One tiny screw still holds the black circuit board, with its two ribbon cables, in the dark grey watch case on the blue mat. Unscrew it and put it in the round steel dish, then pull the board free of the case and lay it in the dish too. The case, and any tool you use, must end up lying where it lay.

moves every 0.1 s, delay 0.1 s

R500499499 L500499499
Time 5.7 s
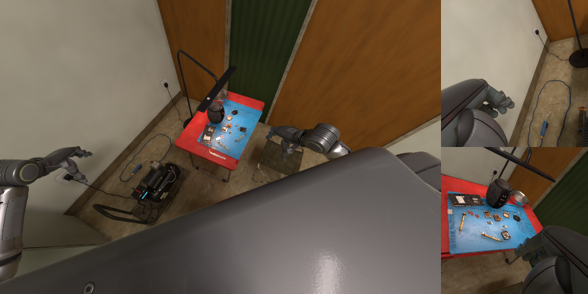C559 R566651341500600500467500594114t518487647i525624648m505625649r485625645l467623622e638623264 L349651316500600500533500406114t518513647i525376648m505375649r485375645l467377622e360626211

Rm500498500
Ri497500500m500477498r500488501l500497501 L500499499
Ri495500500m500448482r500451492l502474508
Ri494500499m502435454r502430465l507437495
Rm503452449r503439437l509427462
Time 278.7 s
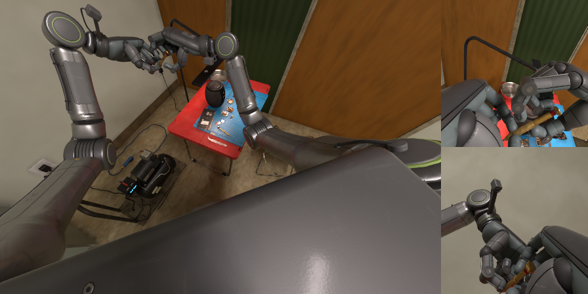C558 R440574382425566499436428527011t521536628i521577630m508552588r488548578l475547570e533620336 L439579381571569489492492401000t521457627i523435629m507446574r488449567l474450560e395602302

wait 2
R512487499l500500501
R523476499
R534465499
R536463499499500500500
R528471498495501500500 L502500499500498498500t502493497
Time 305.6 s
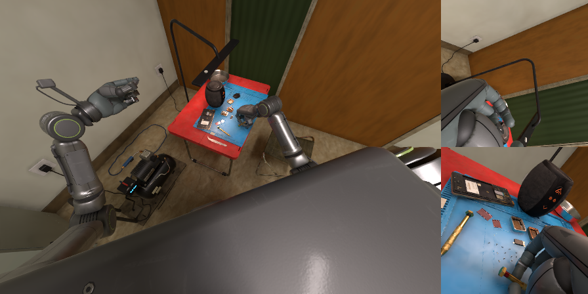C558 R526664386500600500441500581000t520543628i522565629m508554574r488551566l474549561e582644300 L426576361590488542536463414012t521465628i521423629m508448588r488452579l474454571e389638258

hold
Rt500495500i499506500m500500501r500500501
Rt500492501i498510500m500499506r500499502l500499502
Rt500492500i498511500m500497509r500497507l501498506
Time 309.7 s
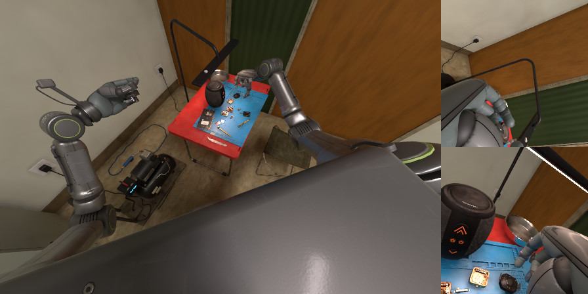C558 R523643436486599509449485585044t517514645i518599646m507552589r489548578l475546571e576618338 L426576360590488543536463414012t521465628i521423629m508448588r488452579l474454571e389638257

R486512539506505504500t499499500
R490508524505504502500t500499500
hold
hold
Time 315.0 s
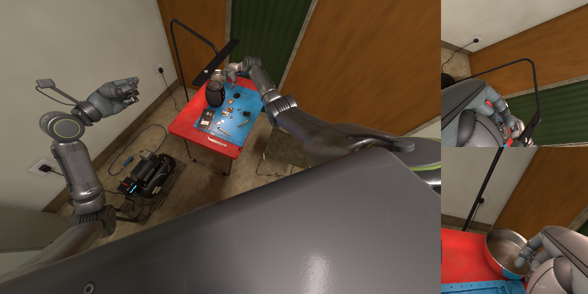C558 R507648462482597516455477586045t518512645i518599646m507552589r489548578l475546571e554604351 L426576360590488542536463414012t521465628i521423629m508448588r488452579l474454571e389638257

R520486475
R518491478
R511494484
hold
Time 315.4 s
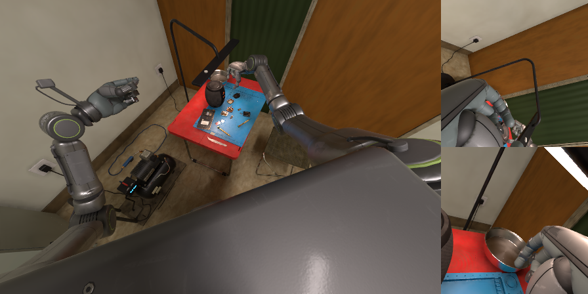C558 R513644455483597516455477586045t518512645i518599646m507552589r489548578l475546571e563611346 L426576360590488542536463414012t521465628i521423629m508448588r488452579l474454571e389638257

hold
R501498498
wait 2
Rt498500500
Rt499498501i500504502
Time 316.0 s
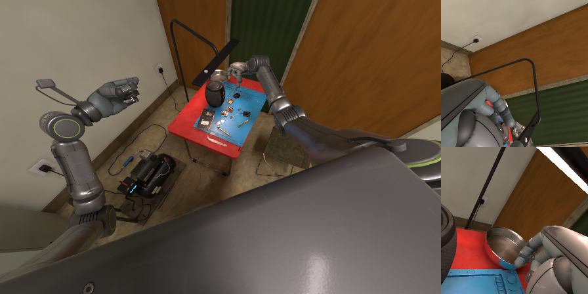C558 R513644454482597516455478586045t518512645i518599646m507552589r489548578l475546571e564612345 L426576360590488542536463414012t521465628i521423629m508448588r488452579l474454571e389638257

Rt500490503i500512504
Rt501482503i500518503
Rt502479501i500516501
Rt500484499i500513498
Rt500492499
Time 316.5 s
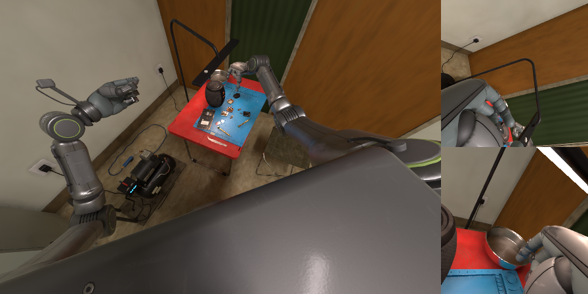C558 R513644454482597516455478586076t518492648i518619649m507552589r489548578l475546571e564612345 L426576360590488542536463414012t521465628i521423629m508448588r488452579l474454571e389638257

hold
hold
hold
R509494488t500501500i500494502
R519488476t500504501i500490502
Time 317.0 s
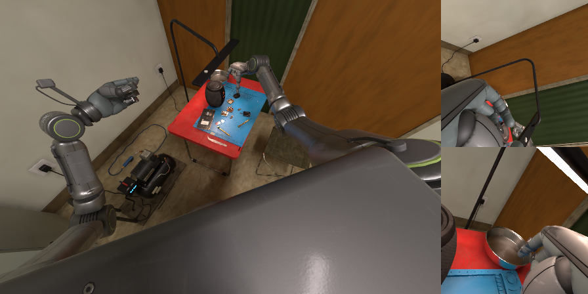C558 R513643454482597516455478586083t518487647i518624648m507552589r489548578l475546571e564612345 L426576360590488542536463414012t521465628i521423629m508448588r488452579l474454571e389638257

R531483462t500507501i500487501
R537480454499501502500t500509501i500488500
R537483453496505505500t500511500i500490499
R534488456492509510500t500511500i500490500
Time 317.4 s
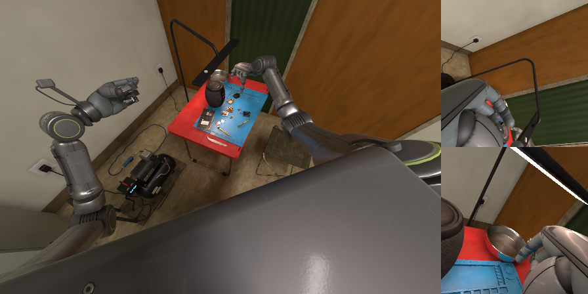C558 R522639444482597516456477587066t518496648i518608649m507552589r489548578l475546571e578618337 L426576360590488542536463414012t521465628i521423629m508448588r488452579l474454571e389638257

R528494459490513513500t500511500i500490500
R524499460488515515500t500510500i500494500
R519504459488516515500t500511500i500495500
R516508458488516515500t500499500i500498500
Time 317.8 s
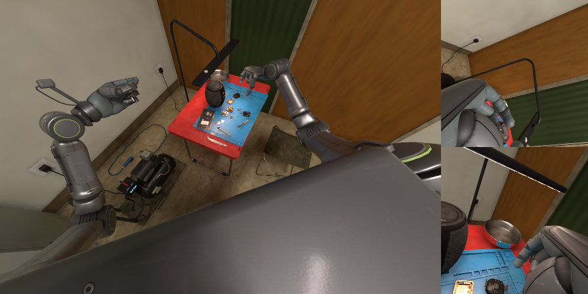C558 R530637432473596511468480593050t518508648i518598649m507552589r489548578l475546571e588620331 L426576360590488542536463414012t521465628i521423629m508448588r488452579l474454571e389638257

R511513456488516515500t500503500i500492500m500500498r500500499l500500499
R507518455488515515500t500501500i500498500m500500499r499500500l500500501
R503521455488515515500t500504500m500501500
R501522457489514514500t500505500m500500501r500500501l500500501
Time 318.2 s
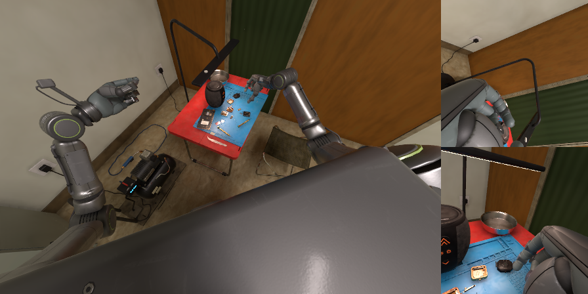C558 R533641417458590505489490599042t518513648i518593649m507552587r488548578l475546571e599627317 L426576360590488542536463414012t521465628i521423629m508448588r488452579l474454571e389638257

R499520463491511511500i500496500l500500499
R498517470493509509500t500501500i500501500l501500500
R498511480t500501500i500499500
Ri500502500
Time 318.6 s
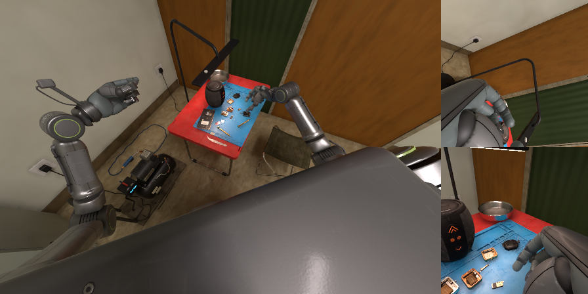C558 R532647406447585503503498600039t518516648i518593649m507552588r488548579l475546571e601632308 L426576360590488542536463414012t521465628i521423629m508448588r488452579l474454571e389638258

Ri500501500
hold
hold
R501505499500499500500t500502500i500498500
R502512499
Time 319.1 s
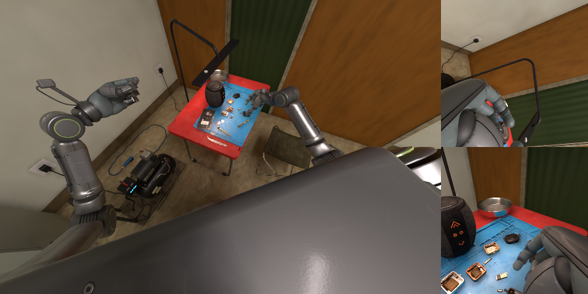C558 R532648405446584502504500600039t518516648i518594649m507552588r489548579l475546571e602632307 L426576360590488542536463414012t521465628i521423629m508448588r488452579l474454571e389638258

R503519498500498500500t500507499i500494499m500500498r500500498l500501499
R502522498500498500500t500502500i500499500m499500500r499500500l500501500
R502520498t500504500i500496500m500500499r500500499l500500499
R500517499t500498500i500502501m500500501r500500501l500500501
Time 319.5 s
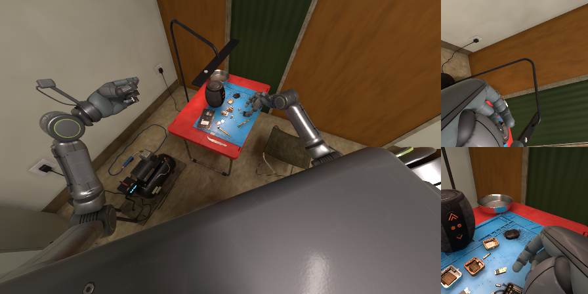C558 R533654404446584501502500600032t518521648i518590649m507552588r488548578l475547571e601634304 L426576360590488542536463414012t521465628i521423629m508448588r488452579l474454571e389638258

R500510499t500499500
R500505499
hold
hold
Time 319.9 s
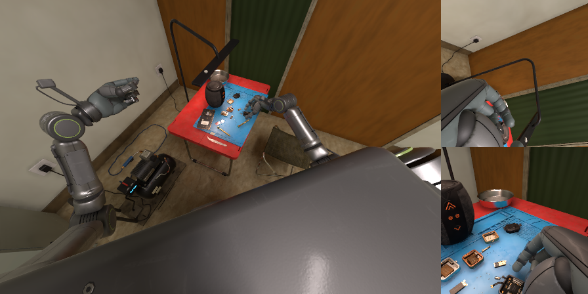C558 R533658404446584501502500600034t518520648i518592649m507552588r488548579l475547571e600635303 L426576360590488542536463414012t521465628i521423629m508448588r488452579l474454571e389638258

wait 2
R500500500
hold
R500501500
hold
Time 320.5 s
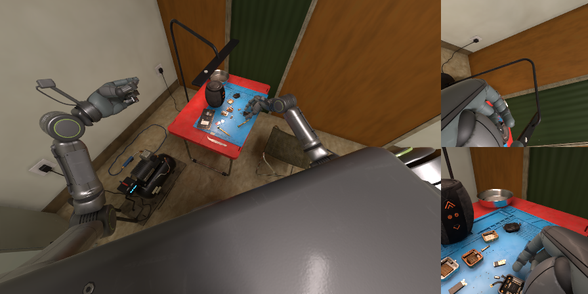C558 R533658404446584501502500600034t518520648i518592649m507552588r488548579l475547571e600635303 L426576360590488542536463414012t521465628i521423629m508448588r488452579l474454571e389638258

R500501499
R500501499
hold
R499502499
R500499499
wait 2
Rt499499500
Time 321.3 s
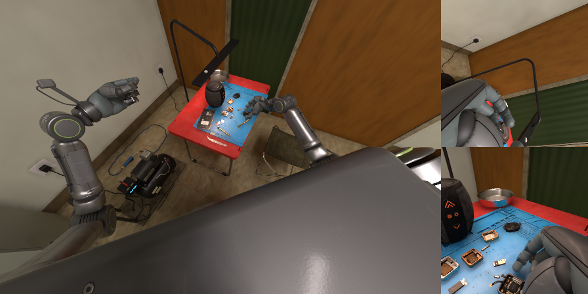C558 R533659404446584501502500600034t518520648i518592649m507552588r488548579l475547571e600635303 L426576361590488542536463414012t521465628i521423629m508448588r488452579l474454571e389638258

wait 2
Rt500503500i500496500
Rt500505500i500494500
hold
R499499500i500494500
Rt499504500i500494500
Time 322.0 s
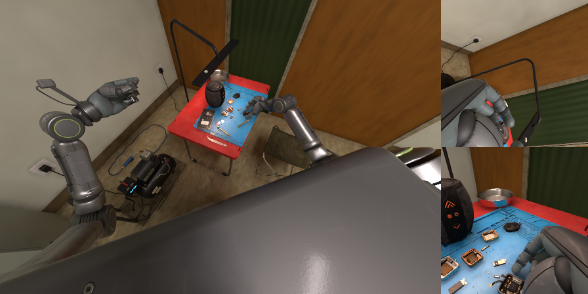C558 R533659404446584501502500600027t519524648i518587650m507552588r488548579l475547571e600635303 L426576360590488542536463414012t521465628i521423629m508448588r488452579l474454571e389638258

Ri500494500
Rt500504500i500493500
Rt500505500i500493500
Ri500496500
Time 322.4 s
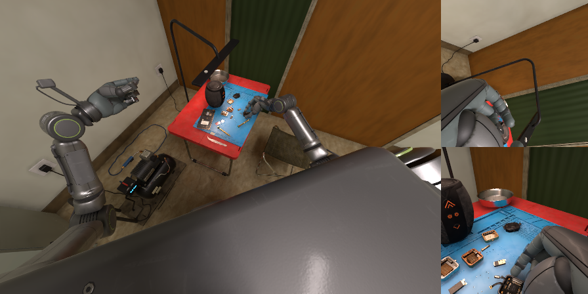C558 R533658404446584501502500600022t518527648i518581650m507552588r488548579l475547571e600635303 L426576361590488542536463414012t521465628i521423629m508448588r488452579l474454571e389638258

R500499499t500505499i501493498r500500499l500500499
Rt500510497i501487496m500500497r500500497l500500497
Rt500511497m500500496r500500496l501500497
Rt500509498i501490497l501501497
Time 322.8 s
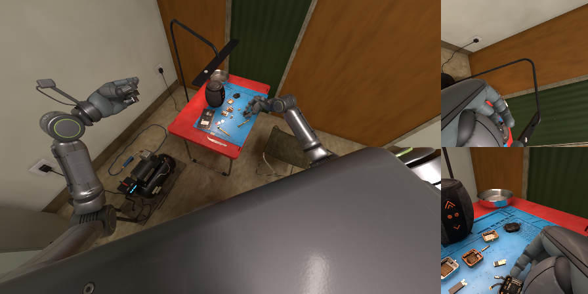C558 R533658404446584501502500600018t519529648i518578649m507552587r488548577l474547569e600635303 L426576360590488542536463414012t521465628i521423629m508448588r488452579l474454571e389638258

Rt499508498i502489497m500500496r500500497l501501497
Rt499509498i502488497m500500496r500500497l501501497
R500500499t499511498i502487497m500500496r500500497l500500497
Rt499510498i501486496m500500496r500500497l500500497
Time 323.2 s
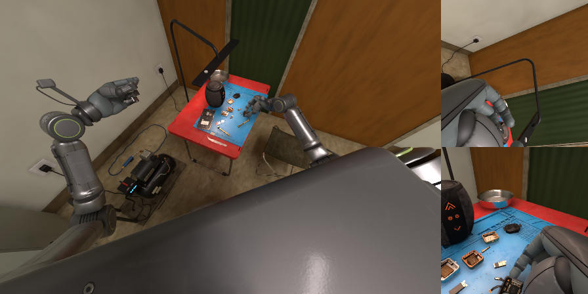C558 R533658405446584501502500600011t520535646i519576648m508552581r489548573l475548565e600635304 L426576361590488542536463414012t521465628i521423629m508448588r488452579l474454571e389638258

R500500498m500500496r500501497
Rt499510498i501486496r500501497l500501497
Rm500500497r499501497
R501500498m500501497l500501498
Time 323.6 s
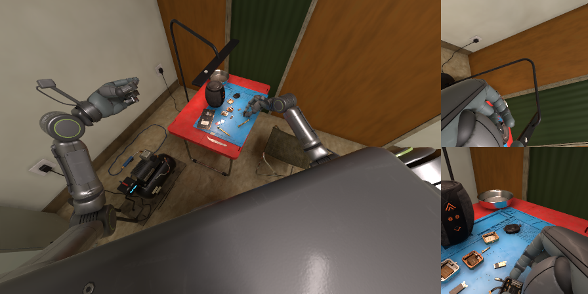C558 R533657405446584501502500600011t520535647i518575648m508552577r489549569l474549562e600635304 L426576361590488542536463414012t521465628i521423629m508448588r488452579l474454571e389638258

Rr499501498
hold
hold
R500499499m500501500r500502499l500501499
hold
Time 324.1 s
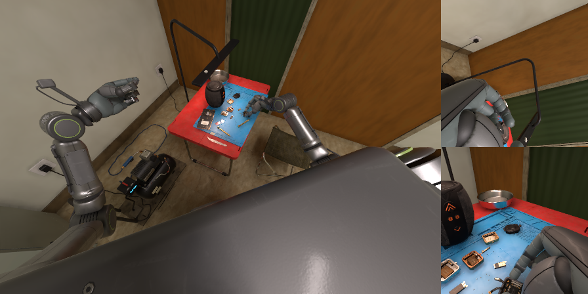C558 R533657404446584501502500600011t520535647i518574648m508553575r488549567l474549561e600635304 L426576360590488542536463414012t521465628i521423629m508448588r488452579l474454571e389638258

hold
hold
R500499499
Rt500512497i502489497
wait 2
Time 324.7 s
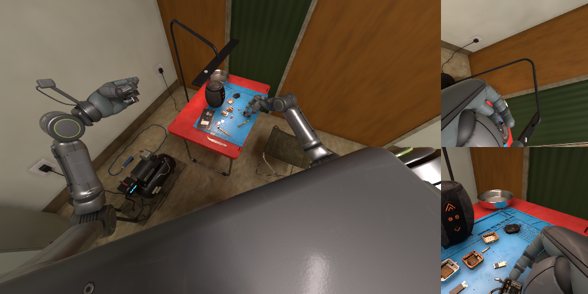C558 R533657404446584501502500600012t519534647i519574648m508554575r488551566l474550560e600635304 L426576360590488542536463414012t521465628i521423629m508448588r488452579l474454571e389638258

Rt500514496i502486496
hold
hold
hold
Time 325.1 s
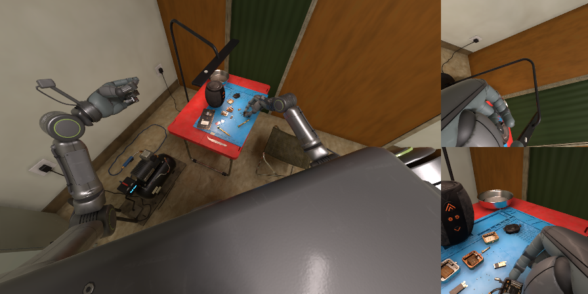C558 R533657404446584501502500600012t519534647i519574648m508554575r488551566l474550560e600635304 L426576360590488542536463414012t521465628i521423629m508448588r488452579l474454571e389638258

Rt500512497i501489497
R500500499t500505499i500495499
R500501499t500499500i501500500
R500502498i501500500
Ri501501500
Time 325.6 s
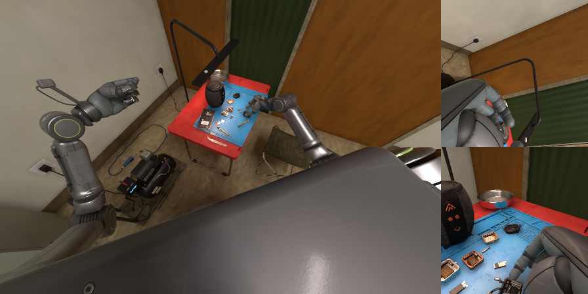C558 R533657404446584501502500600013t520534647i519575649m508554575r488551566l474550560e600635304 L426576360590488542536463414012t521465628i521423629m508448588r488452579l474454571e389638258

Rt499498500
R500501499t499496500i500502499
Rt498491501i499507500m500499503r500499502l500499502
Rt497487500i499512500m500498508r500498505l501498504
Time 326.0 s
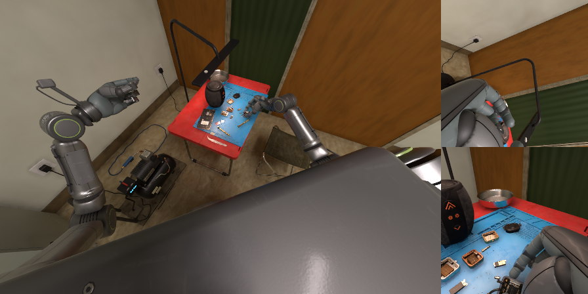C558 R533658404446584501502500600016t521532647i519578648m508554575r488551567l474550561e600635303 L426576361590488542536463414012t521465628i521423629m508448588r488452579l474454571e389638258

Rt496484501i499511501m500498509r500499504l501496505
Rt497487500m500499509r500498507l500499505
Rt499498500m500500506l500499503
Rt501503500i500501500r500499506l501500502
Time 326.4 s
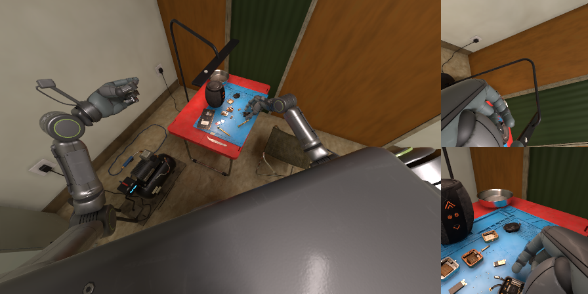C558 R533658404446584501502500600036t517516648i518589649m508551585r488548573l474547566e600635303 L426576360590488542536463414012t521465628i521423629m508448588r488452579l474454571e389638258

Rt501505500m500500502r500500502l501500502
Rr500500503l501500502
Rl500500502
Rl500500502
R500500499
Rl501500502
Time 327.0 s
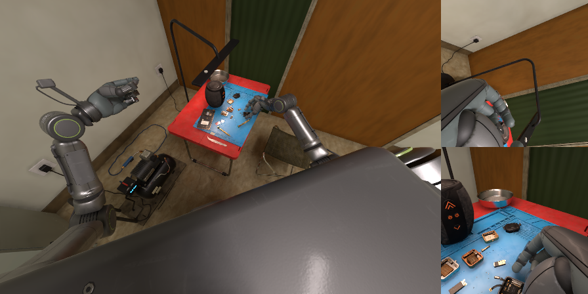C558 R533658404446584501502500600032t518521648i518589649m508551588r488548578l474547570e600635303 L426576360590488542536463414012t521465628i521423629m508448588r488452579l474454571e389638258

hold
hold
hold
R498492498500497498500
R496486497500494495500
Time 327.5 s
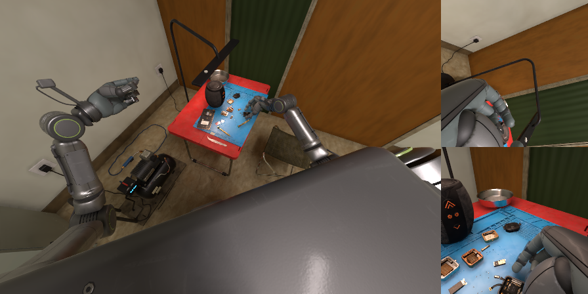C558 R533658404446584501502500600032t518521648i518589649m508551588r488548579l475547571e600635303 L426576360590488542536463414012t521465628i521423629m508448588r488452579l474454571e389638258

R494484497500492493500
R495487496500492493500
R496492497500494495500
hold
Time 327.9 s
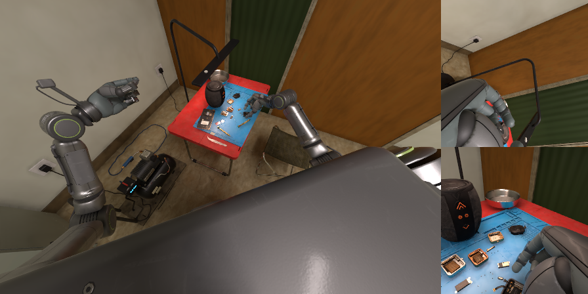C558 R532654403452588497494500600032t518521648i518589649m508551588r488548579l475547571e600633307 L426576360590488542536463414012t521465628i521423629m508448588r488452579l474454571e389638258

hold
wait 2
Rt500499501i500502501
Rt500492502i499511502
Rt500480502i499523501
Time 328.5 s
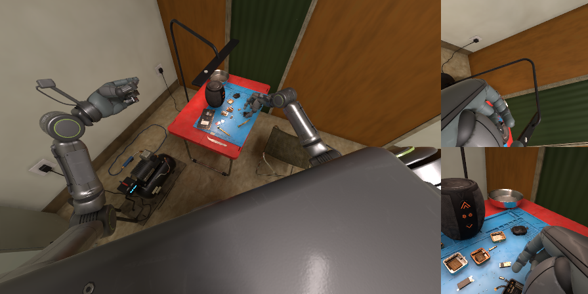C558 R532654403453588496492500600032t518521648i518590649m508551588r488548579l475547571e599633307 L426576360590488542536463414012t521465628i521423629m508448588r488452579l474454571e389638258

Rt500472499i500529498
Rt500474497i501523496
Rt500484497i501513497
hold
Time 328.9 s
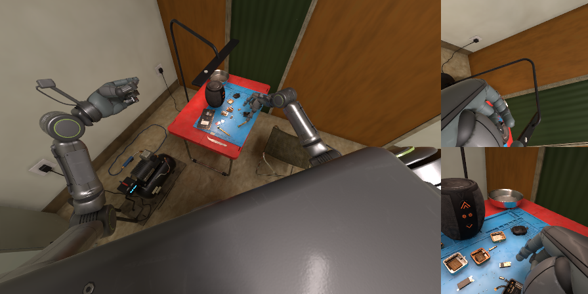C558 R532654403453588496492500600078t518491648i518621648m508551588r488548579l475547571e599633307 L426576360590488542536463414012t521465628i521423629m508448588r488452579l474454571e389638258

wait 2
Rt500504501i500497501
R500501499t500508501i500491502
R500502499t500511501i500488502
R500504499t500511500i500487501
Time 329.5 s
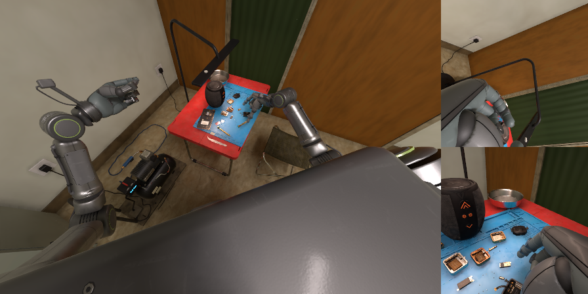C558 R532654403453588496492500600078t518491648i518621648m508551588r488548579l475547571e599633307 L426576360590488542536463414012t521465628i521423629m508448588r488452579l474454571e389638258

R500504499t500511500i500489500
R500504500t500511500i500490500
R500504500t500510499i500490496
R500503500t500510494i500489490
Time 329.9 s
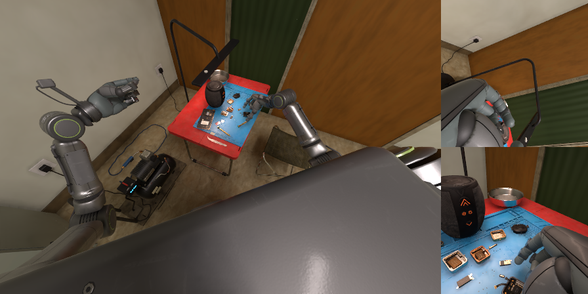C558 R532656403453588496492500600054t518506648i518604649m508551588r488548579l475547571e599634306 L426576360590488542536463414012t521465628i521423629m508448588r488452579l474454571e389638258

R500503499t500511487i500490485
R500503499t501511483i501491484
R499502499t500505490i500497492
Rt501504492i501497495
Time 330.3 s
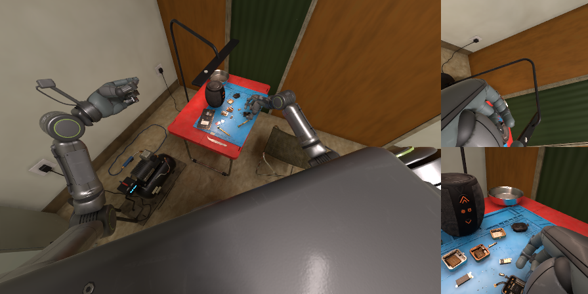C558 R532657403453588496492500600034t519519636i519591634m508551588r488548579l475547571e599634306 L426576360590488542536463414012t521465628i521423629m508448588r488452579l474454571e389638258

Rt500503496
hold
Rt501501499
Rt500500499
hold
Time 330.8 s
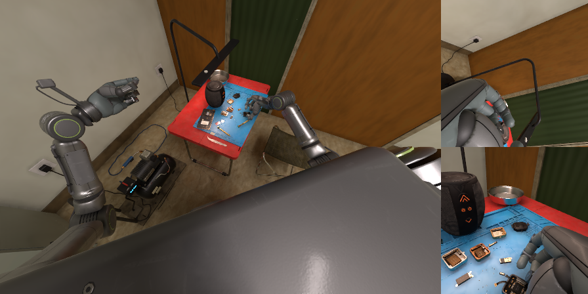C558 R532658403453588496492500600028t520524628i520588630m508551588r488548579l475547571e598634306 L426576360590488542536463414012t521465628i521423629m508448588r488452579l474454571e389638258

R500499500500501499500i500499500
R498501500500504499500t500501500
R497503501500507500500t500504500i500496499m500500499r500500498l500500498
R496506501500507500500t500501501i500499500m500500501r500500501l500499500
R496507501500506500500r500500501
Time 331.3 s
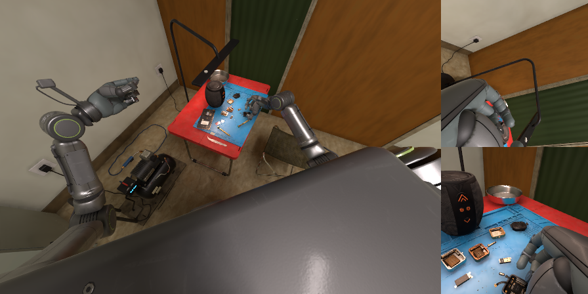C558 R531658403453588498496501600024t519526628i520585629m508552588r488548578l475547570e596636305 L426576360590488542536463414012t521465628i521423629m508448588r488452579l474454571e389638258

R497507500501504500500m500500501r500500501l500500501
R498506500t500499500i500501500
hold
hold
